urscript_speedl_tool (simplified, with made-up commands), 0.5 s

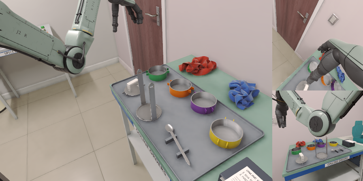R -87 286 920, 0 100 0, 74 0 67, 115, tips 19 -13 148, 27 125 149, 5 126 150, -16 126 145. Base. Camera 604, -7 61 79, 99 12 0

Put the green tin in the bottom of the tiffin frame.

speedl(in_tool([-0.041, 0.032, 0.034, 0.00, 0.00, -0.35]), a=5)
rq_move(0)
set_thumb([0.000, 0.003, 0.000])
set_index([0.000, -0.002, 0.000])
set_middle([0.000, -0.002, 0.000])
set_ring([0.000, -0.002, 0.000])
set_base([0.000, 0.000, 0.000])
